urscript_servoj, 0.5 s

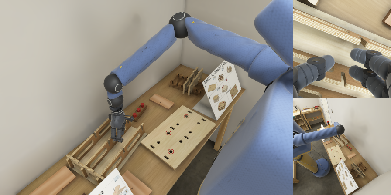R joints 94 10 -112 98 -64 2 55, 694 111 159, -1 7 -100, -54 84 6, 23, tips 0 -24 177, 15 22 178, -15 22 178. Torso joints 864. Base. Camera 45 472 1083, 56 -49 -67, -70 -72 -5
servoj([1.6473, 0.1817, -1.9635, 1.7145, -1.1221, 0.0300, 0.9583])
rq_move(216)
set_thumb([0.000, -0.024, 0.177])
set_index([0.015, 0.022, 0.178])
set_middle([-0.015, 0.022, 0.178])
set_torso([0.864])
set_base([0.000, 0.000, 0.0000])

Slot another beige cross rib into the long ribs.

servoj([1.7012, 0.3609, -2.0420, 1.8179, -1.0839, 0.0394, 0.6839])
set_base([0.000, 0.000, 0.0001])
